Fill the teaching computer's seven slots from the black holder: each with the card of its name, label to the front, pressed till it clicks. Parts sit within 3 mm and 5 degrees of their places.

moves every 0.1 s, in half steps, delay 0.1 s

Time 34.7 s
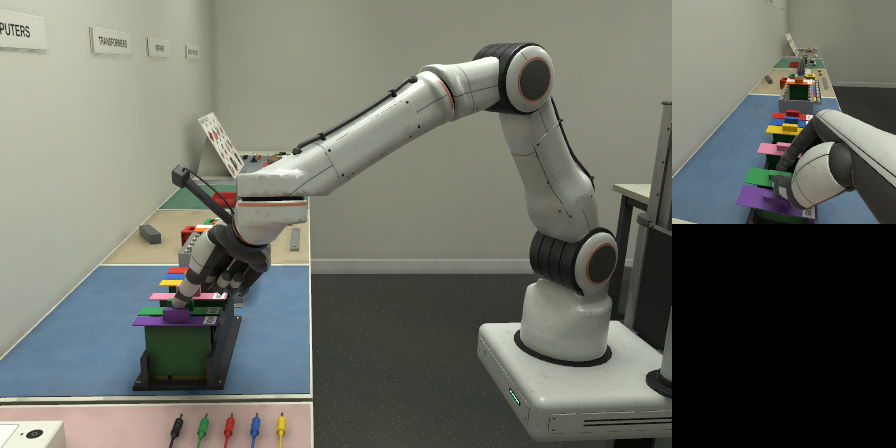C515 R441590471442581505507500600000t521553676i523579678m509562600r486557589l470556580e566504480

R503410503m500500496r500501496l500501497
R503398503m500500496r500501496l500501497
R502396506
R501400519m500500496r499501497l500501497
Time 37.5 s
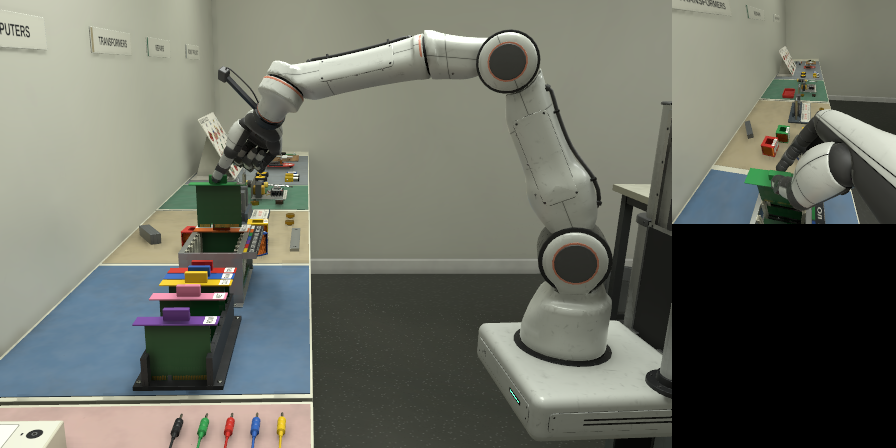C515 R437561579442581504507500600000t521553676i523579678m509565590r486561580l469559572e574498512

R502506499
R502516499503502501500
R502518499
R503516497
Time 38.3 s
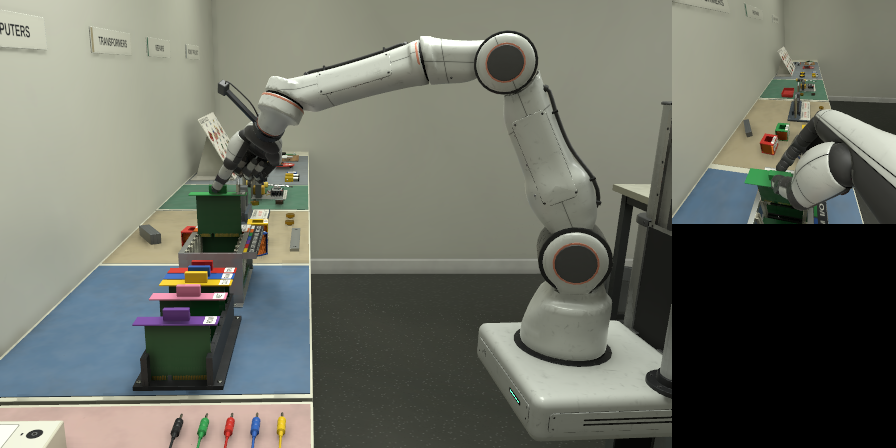C515 R437567579441581506508499600000t521553676i523579678m509565590r486561580l469559572e573498512

Rt502512496
hold
R504500499
R504512499
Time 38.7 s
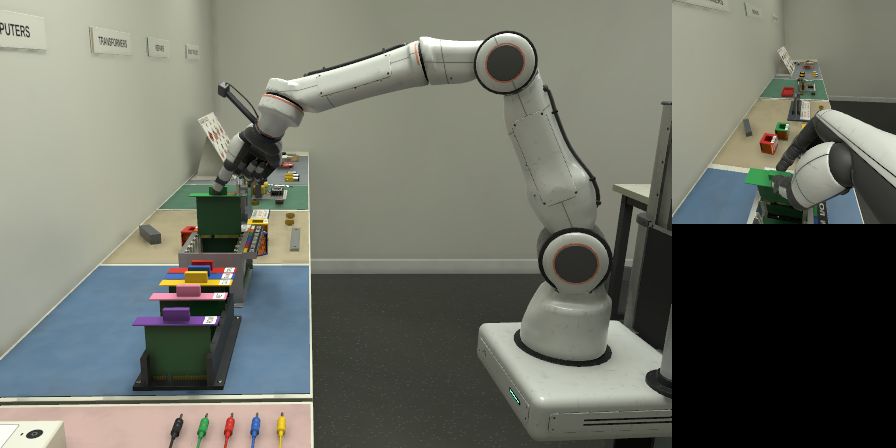C515 R437568579441581506508499600000t522553676i523579678m509565590r486561580l469559572e573498512

R502528499
R502544499502500499500
R501554497506500500500
R503560497511500502500
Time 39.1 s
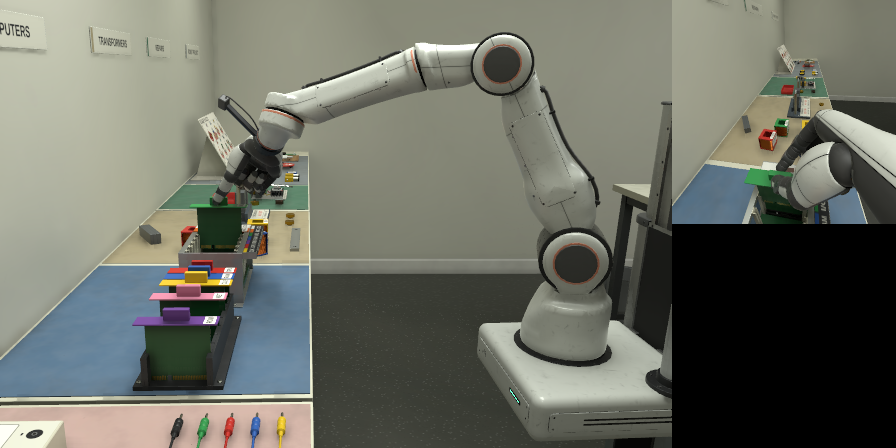C515 R437575579442581507508498600000t522553676i523579678m509565590r486561580l469559572e572499513

R503560497513500501500
R503550497511500502500
R501538497509502501500
R502528499
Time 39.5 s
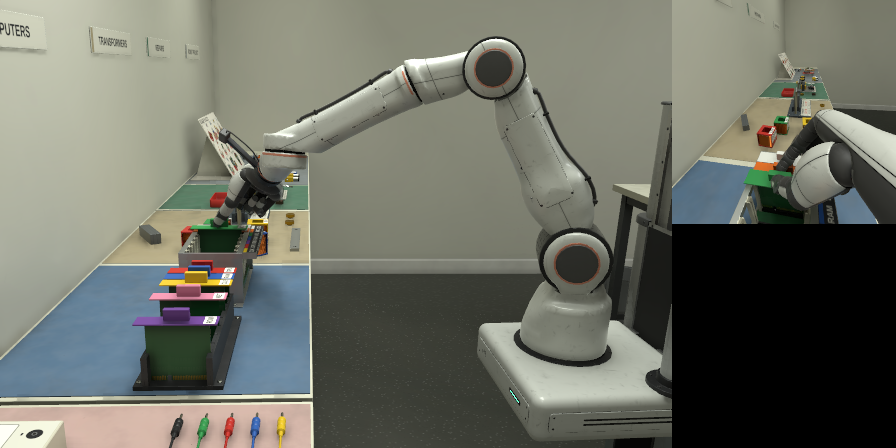C515 R437587579441579514508489599000t522554676i523579678m509565590r486561580l469559572e568500512

R502524499
R503520501
R503530501
R503538501
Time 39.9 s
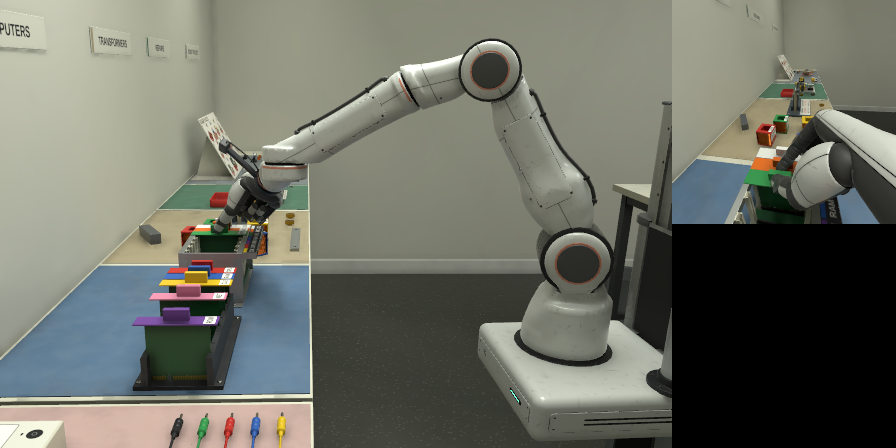C515 R437591579440579515509488599000t523554675i523579678m509565590r486561580l469559572e567501513

R501546502
R501546502
R499540503
R498526505
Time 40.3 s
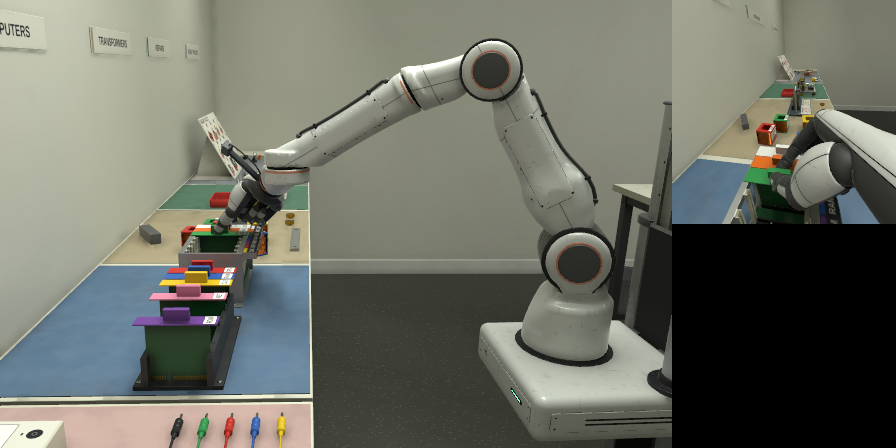C515 R437592578439578515509487599000t526556674i523581678m509565590r486561580l469559572e566501513

R500510504
R500498504
R499490503
R501490502
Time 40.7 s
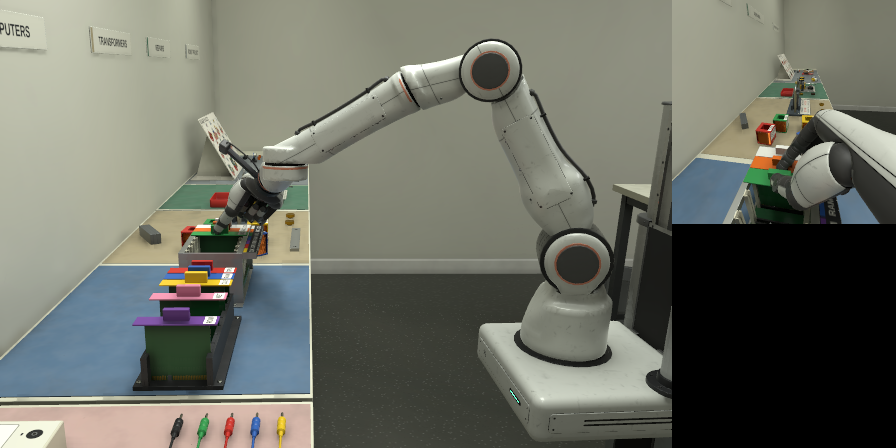C515 R437591578441579515509488599000t524554675i523580678m509565589r486561580l469559572e567501512

hold
R501492502
Rt500512497
Rt501509498i502490497
R501496502t500503499i500497499
Rt500500499i500500499
Ri500499500
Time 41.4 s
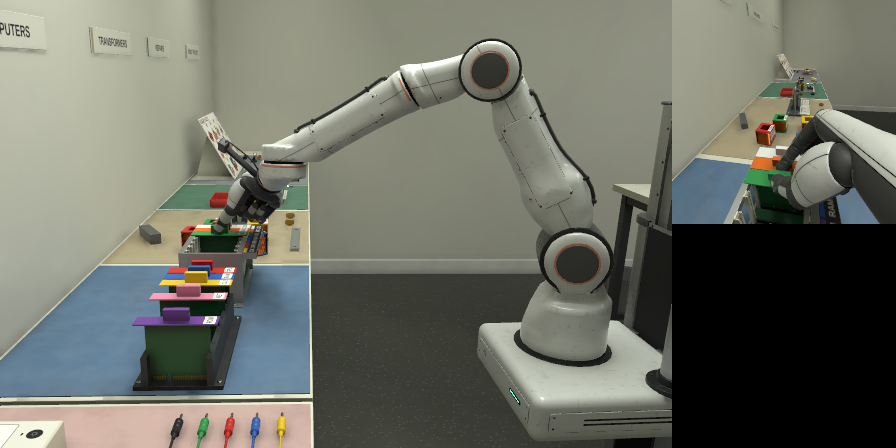C515 R437591579441580515509488599000t523553676i523581678m509564589r486561580l469559572e567501512

R501496502i500499500
R501490502t499498501i500501500m499497516r500496514l501497512
R503482501t499502500i500496499m499497514r500497512l501497511
R503462497t500507498i501492497m500499505r500499504l501499504
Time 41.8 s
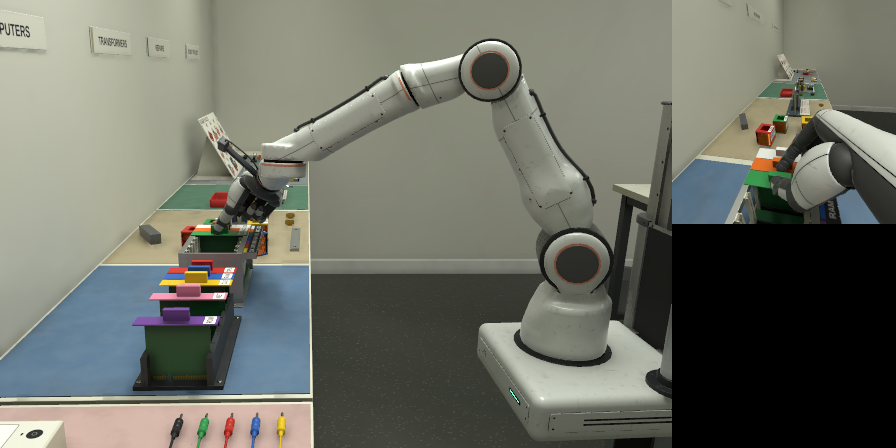C515 R437590579441580515509488599000t522551676i523581678m509563594r486559584l470557575e567501512

R503446486m500500495r500500496l501501496
R505452451498500501500t500497501i499506501m500500503r500500503l500500502
R507470416496498500500m500499505r500500503l500499502
R508484401496498500500r500500503l500500502
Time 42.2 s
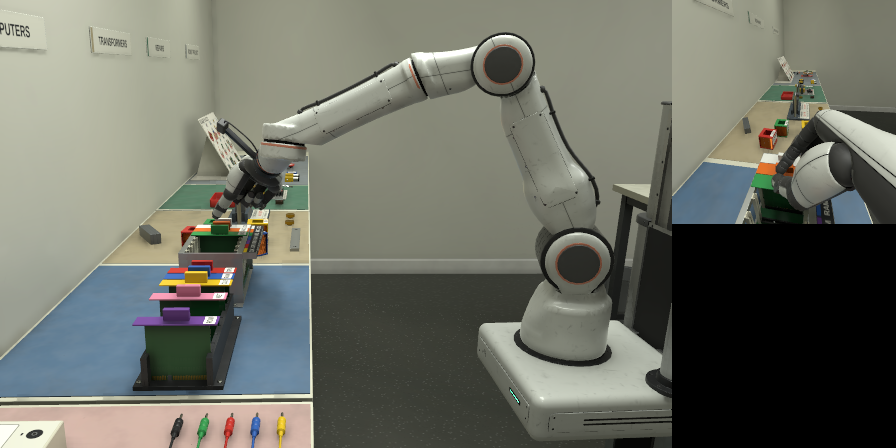C515 R437580572441579514509489599000t522554675i523578677m509561602r486557591l470556582e571499510

R508494397496500500500m500501502r500500502l500500502
R507502397493500498500i500501501
R505502394491498499500
R508500395491498499500
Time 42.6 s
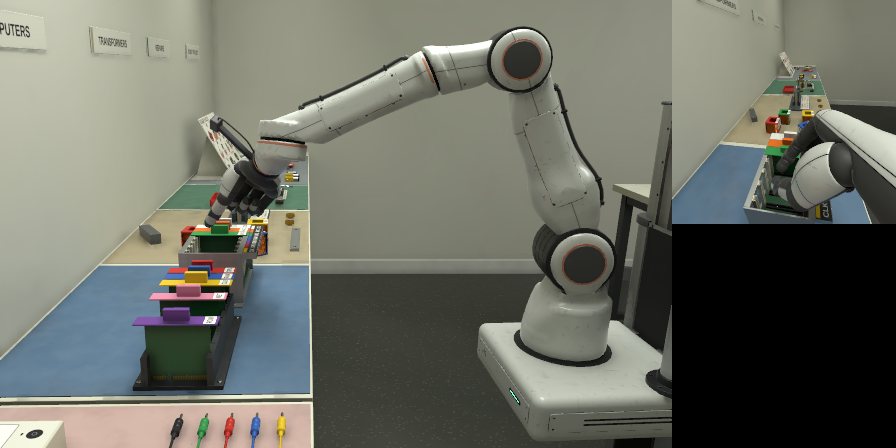C515 R438579549441580511509492599000t522551676i523583678m509562605r486557593l469556584e575497504

R508500395491498499500
R508502397491498499500
R507504399493498498500
R507516410496498500500
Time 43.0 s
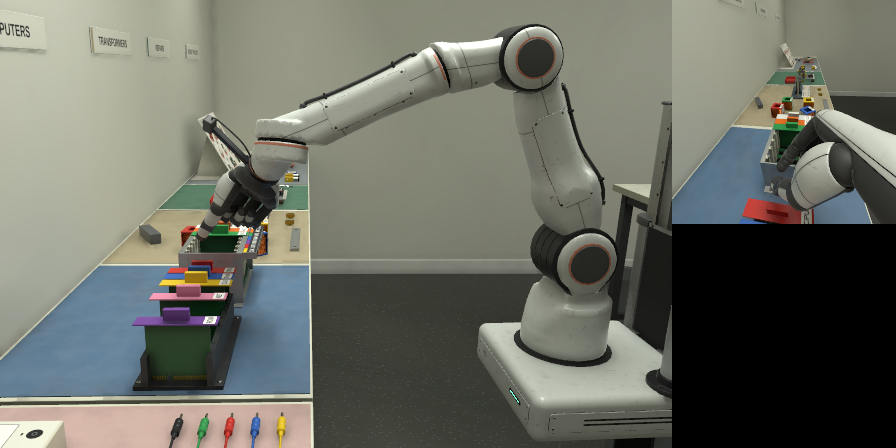C515 R439579528441580507509497600000t522551676i523583679m509562605r486557594l469556584e576496499

R504532426496498500500
R503542456
R501542487
R502538499
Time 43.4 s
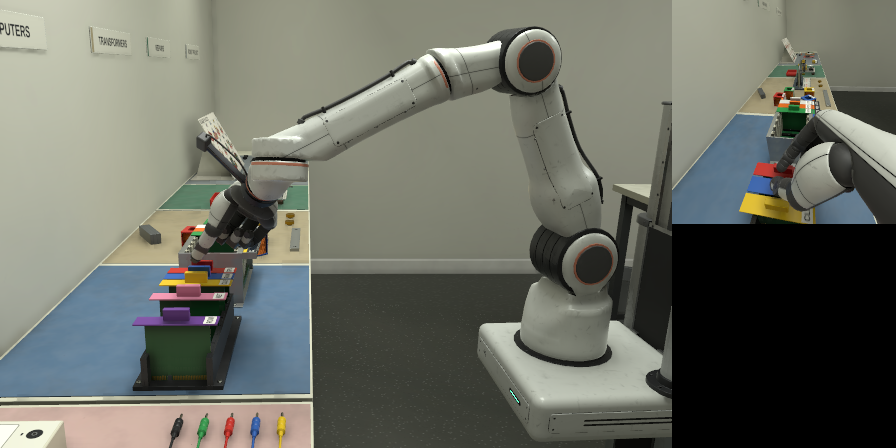C515 R440586512441580505508499600000t522551676i523582678m509562605r486557594l469556584e574498495

R503532501
R503516501
hold
R503498501
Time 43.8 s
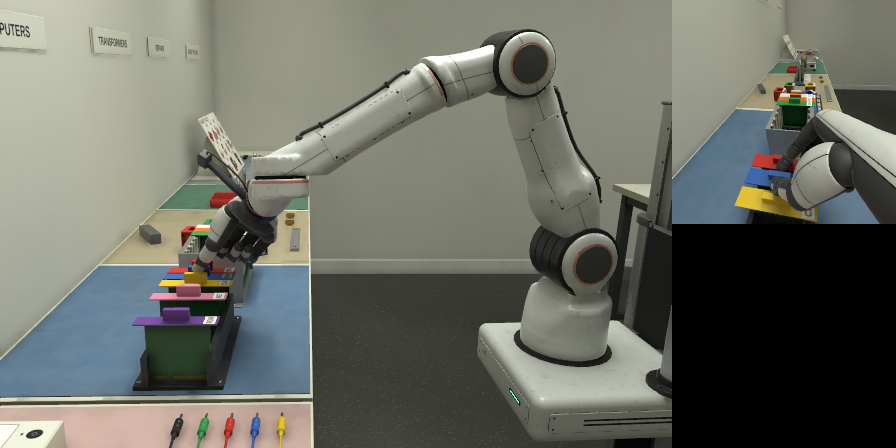C515 R440592512441581505508500600000t522551676i523582678m509562605r486557594l469556584e572499494

hold
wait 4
R501498504
hold
R503498501
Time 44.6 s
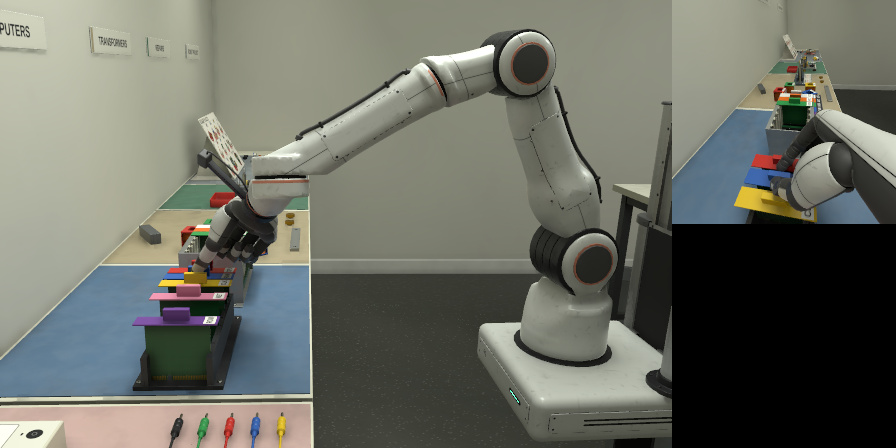C515 R440592512441581505508500600000t522551676i523582678m509562605r486557594l469556584e572499495

hold
Rt499504500i500495500
hold
Rt500499501
Rt501504499i501494498m500500499r500500499
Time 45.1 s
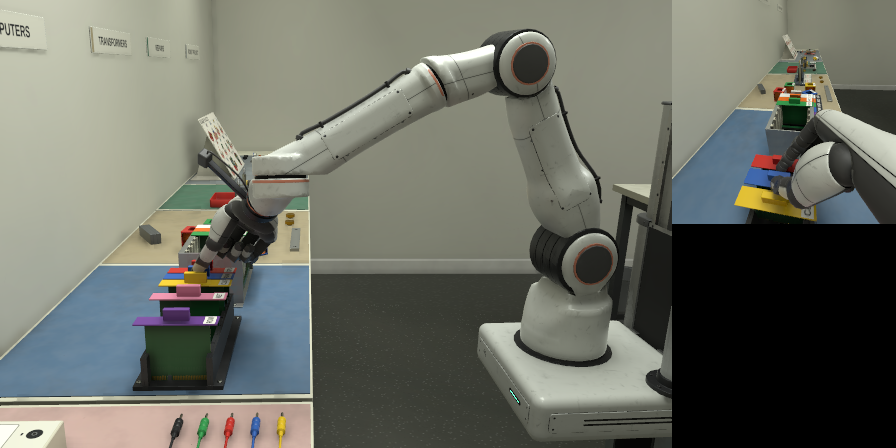C515 R440592512441581505508500600000t521552677i523580679m509562605r486557594l469556584e572498495

Rt501511496i502489496m500499495r500500496l501500496
Rt501516494i502486494l501501496
R503488501m500500495r500500496l501501496
R503470501t501516495i502485495m500500495r500500496l501501497
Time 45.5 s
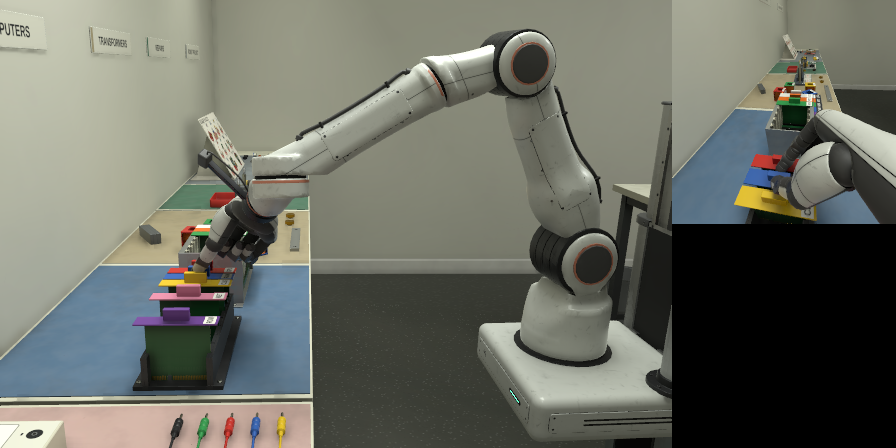C515 R440592512441581505508500600000t521552676i523578678m509561601r486557590l470556581e572499495

R503446501r500500496l501501497
R503422501t502515496m500500496r500501496l500501497
R501402502m500500496r500501496l500501497
R503396501
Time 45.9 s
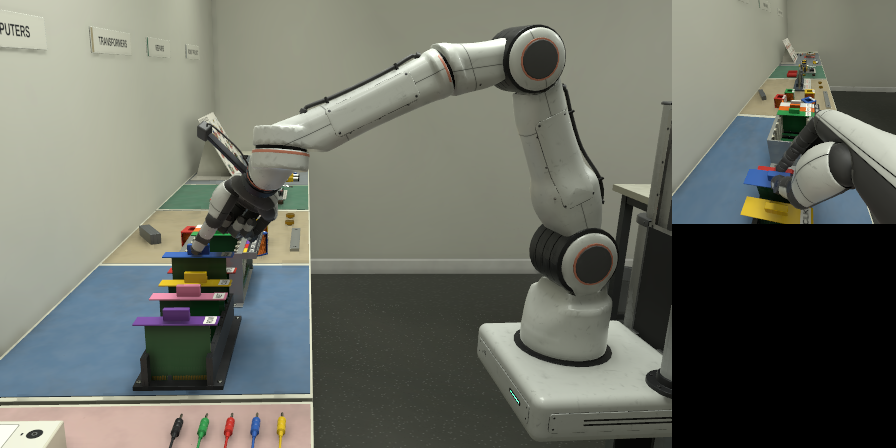C515 R440578512441581505508500600000t521553676i523578678m509562595r486558585l470558576e576497495

R501400508m500500496r499501496l500501497
R499402522
R499422549m500501497r499502498l500501498
R498454580
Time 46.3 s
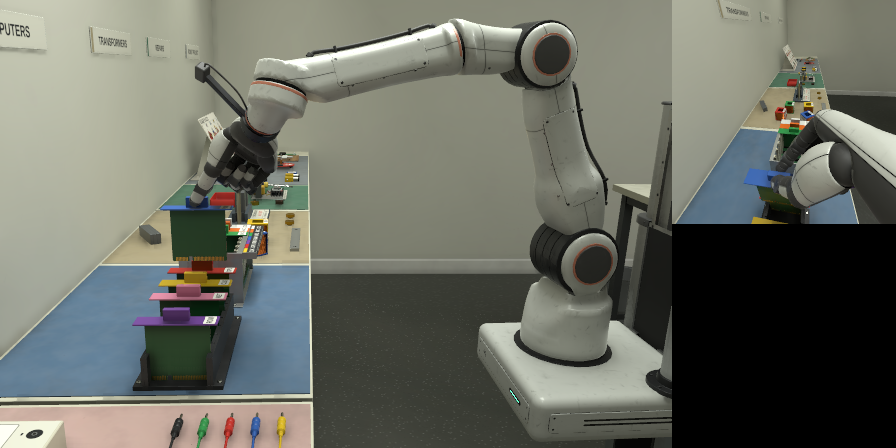C515 R440557516441581505507500600000t521553677i523578678m509562591r486559581l469559573e580495497

R496480599m500502498r500502499
R496492604
R496496604
R496498604
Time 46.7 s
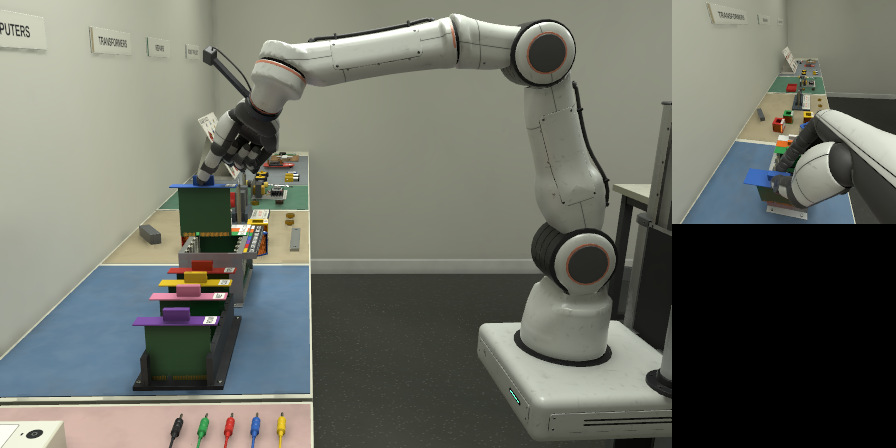C515 R439553534442581504507500600000t521553677i523578678m509564589r486561580l469559572e582494501

R497498606
R498500603
R498510597
R497524589
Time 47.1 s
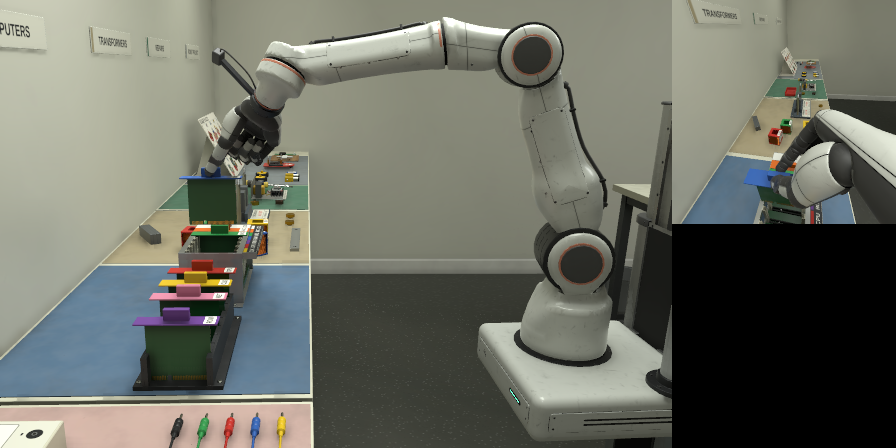C515 R438553560441581504507501600000t521553677i523578678m509564589r486561580l469559572e580495506

R498532563
R499536532
R502528512
hold
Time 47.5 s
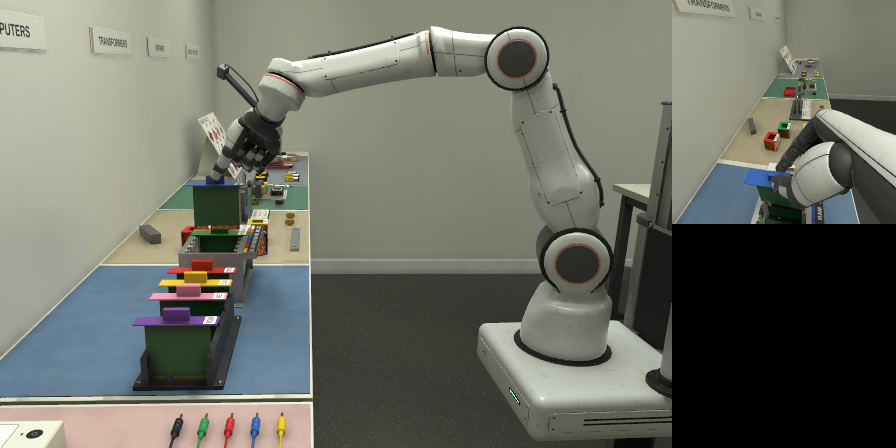C515 R437560571441581503507501600000t521553677i523578678m509564589r486561580l469559572e577497510

hold
hold
hold
hold
R502508499503502501500
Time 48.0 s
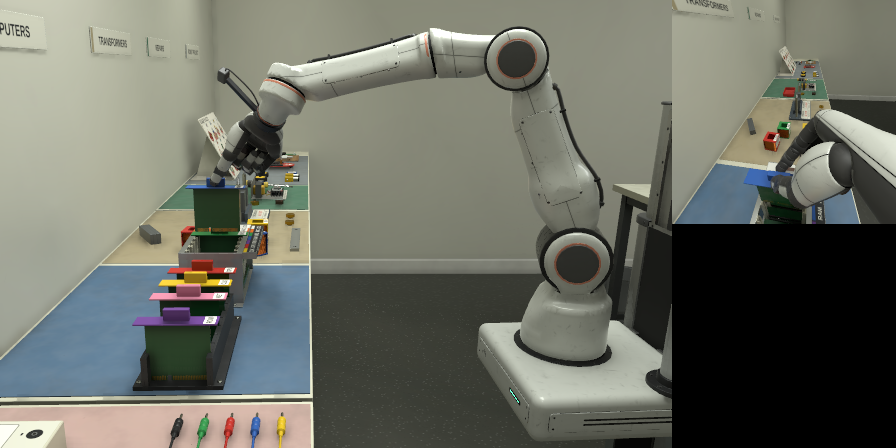C515 R437561572441581504508500600000t521553677i523578678m509564589r486561580l469559572e577497510

R502516499
R502518499
R502514499
R504516499
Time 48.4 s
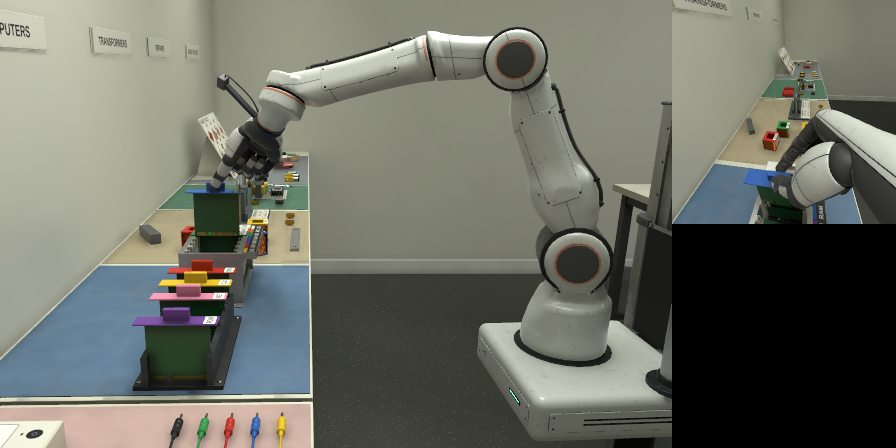C515 R437564572441580506508499600000t521553677i523578678m509564589r486561580l469559572e576497510

R502516499
R502508499
hold
hold
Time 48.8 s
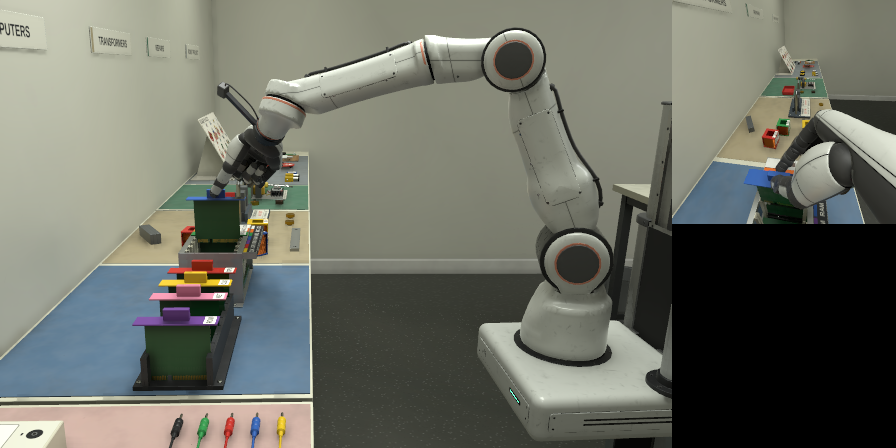C515 R437568572441580506508499600000t521553677i523578679m509564589r486561580l469559572e575497510

hold
hold
R503512501
R503530501502500499500
R502546499
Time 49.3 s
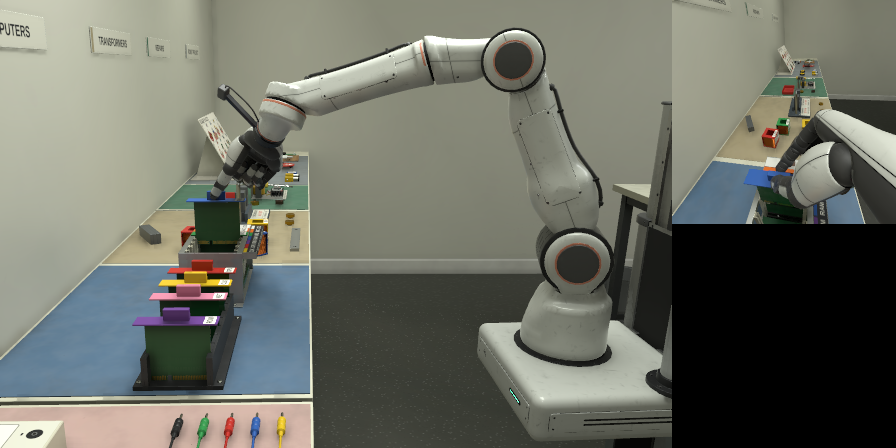C515 R437570572441581506508499600000t521553677i523578679m509564589r486561580l469559572e575497510

R501552497505500502500
R503560497511500502500
R503558497513500501500
R502552499513500500500
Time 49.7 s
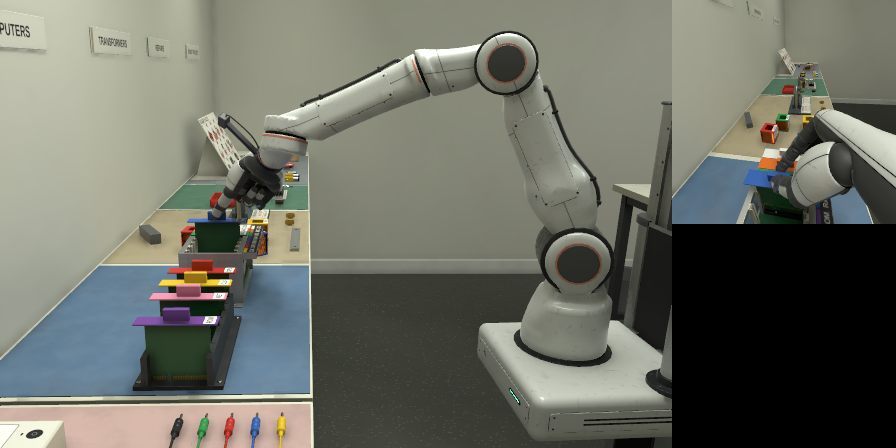C515 R437582571441580510508493599000t522553677i523578679m509564589r486561580l469559572e572498510

R502538499509500501500
R503532501504500500500
R501524502
R503520501
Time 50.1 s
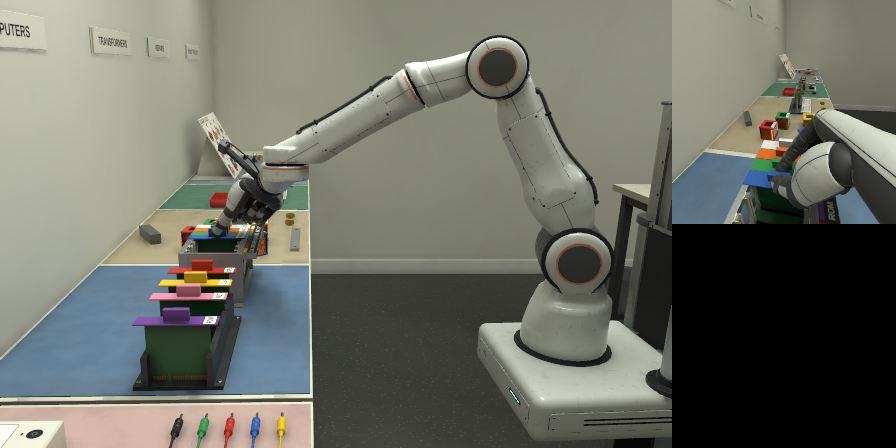C515 R438590571440579514507488599000t522553677i523578679m509564589r486561580l469559572e569500510

R501530502
R501538502
R500546504
R500548504
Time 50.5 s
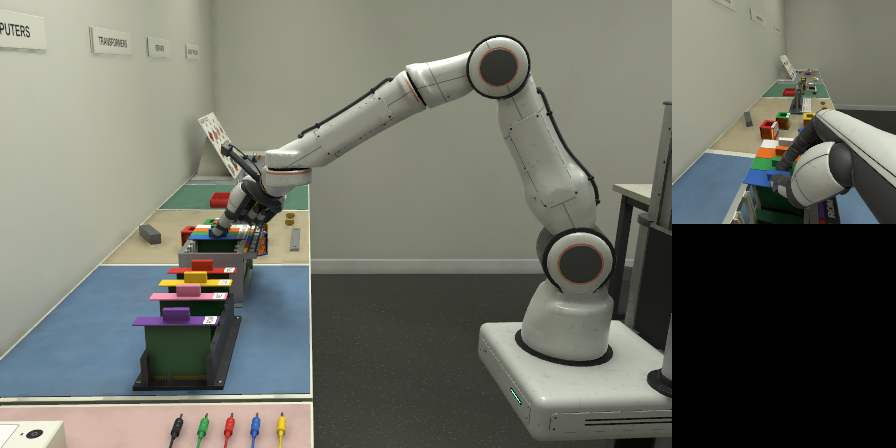C515 R438591571439578514507488599000t524554676i523579679m509564589r486561580l469559572e568500510

R498542505
R498528505
R498512505
R498500505
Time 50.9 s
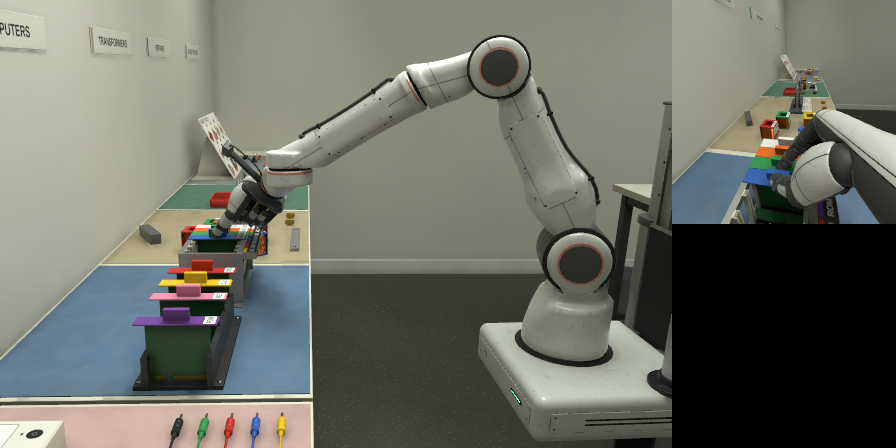C515 R438591571439578514507488599000t525554676i523579679m509564589r486561580l469559572e569500510

R498492505
R500492504
hold
hold
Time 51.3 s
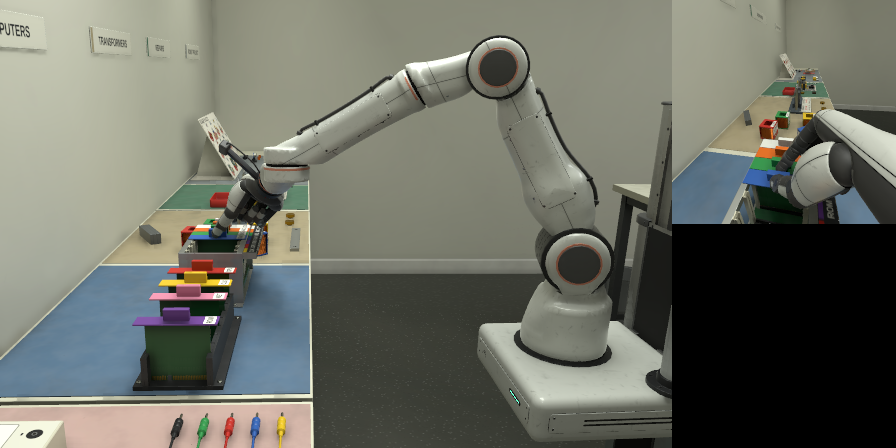C515 R438590571441579514507488599000t523553676i523579679m509564589r486561580l469559572e569500510

R499496503t500507498i501492498
R499498503t501500500i500501500
Rt500499500
R500496504t500499500i500501500
R501492504t501499500i500502500
R503482501t501499500
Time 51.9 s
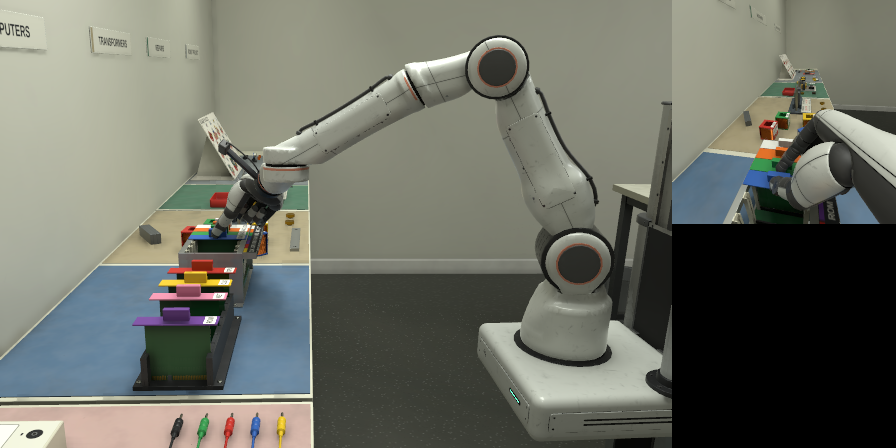C515 R438590572440579514508488599001t522550677i523579679m509564589r486561580l469559572e569500510

R502460495t501500499i499504500
R502444482
R506450447m500498504r500499502l501498503
R506470412497500499500t499501501m500499506r500495505l501497504
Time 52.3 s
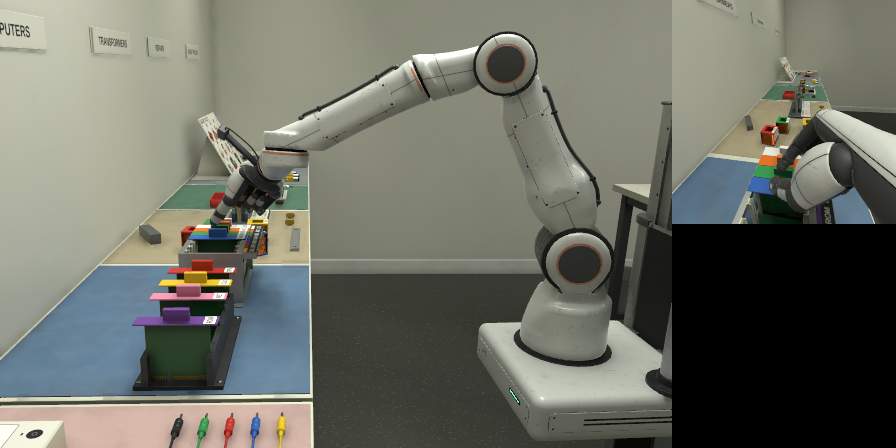C515 R438582569440579514508488599002t523550676i522583679m509564589r486561580l469559573e571499509

R506486395496500500500t498501501m500498511r500498508l501497508
R508496390m500500507r500499506
R508500390496500500500m499501505r500500503l500499505
R508500388495498498500i500499500m499500503r500500503
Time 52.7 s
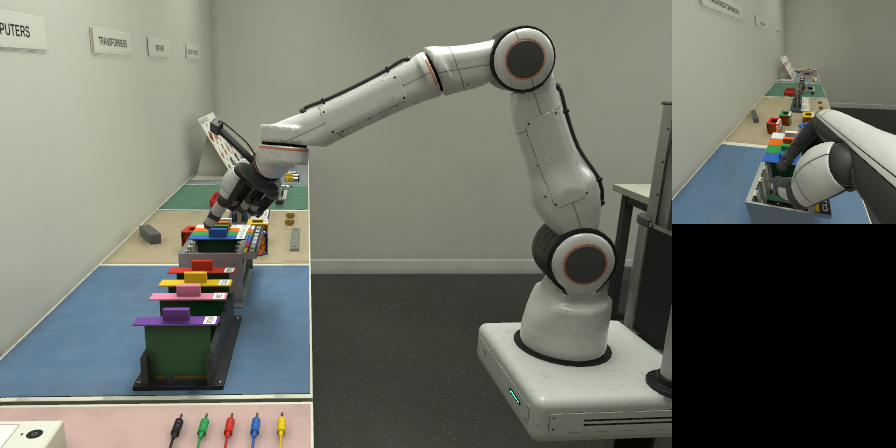C515 R439579546440579513508489599001t522551677i522583679m509562600r486558588l470556581e575497503

R506500391495498498500m500500503r500500503l501500503
R506500391493500498500m500500503r500500503
R506502391493500498500m500500503r500500503
R506502389493498498500l500500501
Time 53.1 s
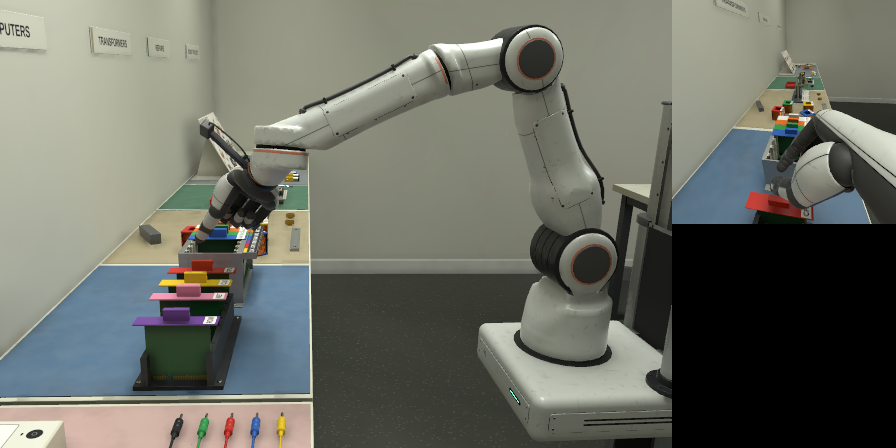C515 R440579521441580511509493599001t521551677i522583679m509562604r486557592l470555584e576497497

R508500388
R508500390496498500500
R506500391493498498500
R506502391493498498500
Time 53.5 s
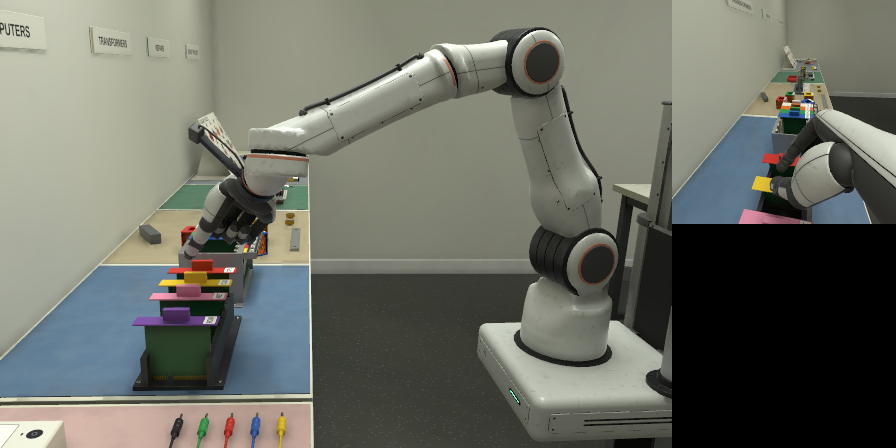C515 R440579500441580509508495600001t521551677i522583679m509562605r486557593l470555585e574498491

R507500393
R506502391496500500500
R506514402496500500500
R507530414496498500500
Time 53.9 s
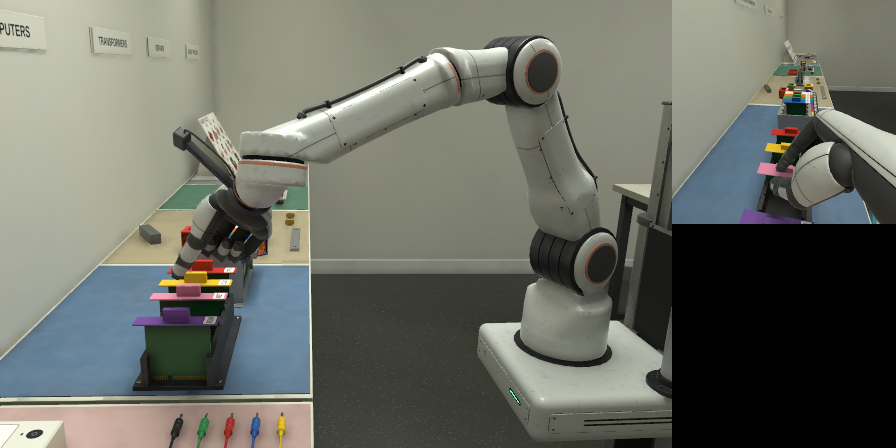C515 R441579473441581506509498600000t521551677i522582679m509562605r486557593l470555585e570501483

R504540447
R502542482
R500540500
R501530504
